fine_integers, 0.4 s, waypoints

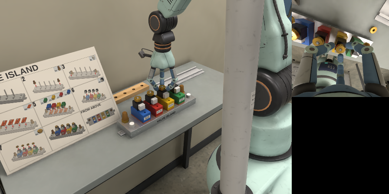R 358 1 116, 0 0 -100, -19 -98 0, 33, tips 0 -25 146, 21 12 147, -21 13 146. Base. Camera -241 555 586, 66 -52 -54, -63 -77 -3
35794,149,11645,-31271,2943,6,3350,0,-2509,14626,2121,1225,14669,-2114,1272,14636,0,0,0

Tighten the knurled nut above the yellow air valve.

35793,142,11615,-29085,-11676,-55,3376,0,-2489,14625,2086,1214,14673,-2128,1274,14632,-13,10,0
